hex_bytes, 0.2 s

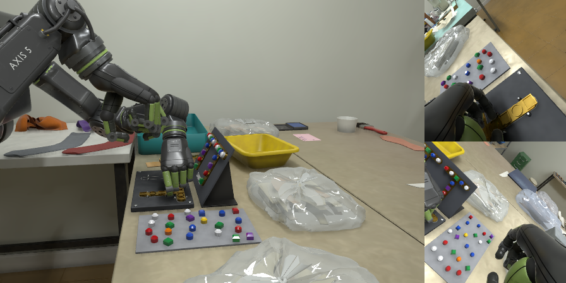R -129 145 587, 0 100 -1, 95 0 32, 11, tips 17 29 106, 18 65 107, 6 43 74, -10 40 66, -21 39 59. L -102 330 812, 0 100 1, -14 -1 99, 7, tips 17 -31 107, 18 -61 107, 6 -45 64, -10 -42 57, -21 -41 52. Base. Camera 1098, 0 23 97, 100 0 0

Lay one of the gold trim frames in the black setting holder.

800800800800800800E348008008008008008008008008008008008008008008008017FF7F980A7FB7FCF7F80581780D7F97EB80C800800800800800800800800800800800800
